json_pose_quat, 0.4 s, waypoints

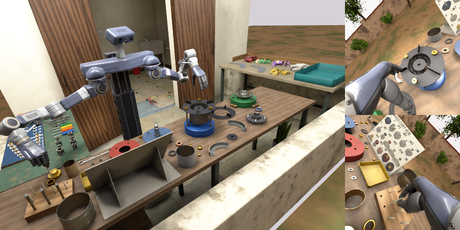R 452 -613 189, 0 0 -100, 85 52 0, 0, tips 15 38 125, 16 56 126, 6 44 67, -9 41 59, -21 40 54. L 375 405 295, -1 0 -100, -100 9 1, 96, tips 15 12 123, 21 -106 124, 4 -106 125, -13 -107 122, -28 -104 102. Base. Camera 1417 -441 782, -76 45 -47, 54 83 -9
{"right": {"position": [0.452, -0.613, 0.189], "rotation": [0.003, -0.490, -0.872, -0.001], "gripper": 0.000, "thumb": [0.015, 0.038, 0.125], "index": [0.016, 0.056, 0.126], "middle": [0.006, 0.044, 0.067], "ring": [-0.009, 0.041, 0.059], "little": [-0.021, 0.040, 0.054]}, "left": {"position": [0.375, 0.405, 0.295], "rotation": [0.002, 0.674, -0.739, -0.002], "gripper": 0.096, "thumb": [0.015, 0.012, 0.123], "index": [0.021, -0.106, 0.124], "middle": [0.004, -0.106, 0.125], "ring": [-0.013, -0.107, 0.122], "little": [-0.028, -0.104, 0.102]}, "base": [0.000, 0.000, 0.000]}

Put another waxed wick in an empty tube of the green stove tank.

{"right": {"position": [0.452, -0.612, 0.190], "rotation": [0.002, -0.490, -0.872, 0.000], "thumb": [0.016, 0.047, 0.122], "index": [0.017, 0.047, 0.124], "ring": [-0.010, 0.041, 0.059]}, "left": {"position": [0.374, 0.407, 0.295], "rotation": [0.003, 0.674, -0.739, -0.001]}, "base": [-0.007, 0.036, 0.000]}
